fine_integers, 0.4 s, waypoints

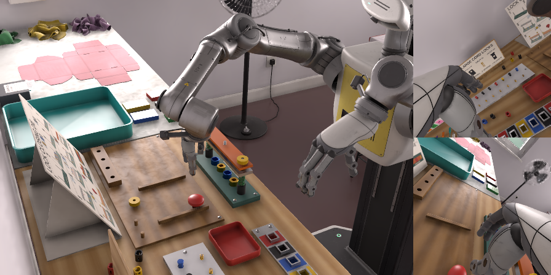R 655 -67 125, 0 0 -100, -32 -95 0, 45, tips 14 20 134, 25 81 136, 7 81 135, -11 43 71. L 518 320 296, 0 0 -100, -100 0 0, 104, tips 9 10 133, 25 -112 135, 7 -113 135, -11 -113 131. Base. Camera 1088 926 882, -37 -76 -53, -90 44 0
65479,-6702,12519,-30996,5086,68,4510,1355,1992,13397,2514,8113,13554,680,8133,13523,-1057,4349,7110,51822,31979,29595,22213,-22189,-22,10370,877,990,13309,2491,-11246,13485,652,-11256,13531,-1136,-11314,13132,0,0,0

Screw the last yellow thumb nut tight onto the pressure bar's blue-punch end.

70781,-8533,10756,-30884,-5933,-12,4508,1368,1975,13399,2512,8120,13552,637,8052,13478,-1058,4381,7038,51839,31955,29598,22219,-22190,-67,10370,877,990,13309,2491,-11247,13485,652,-11256,13531,-1135,-11314,13133,0,9,0
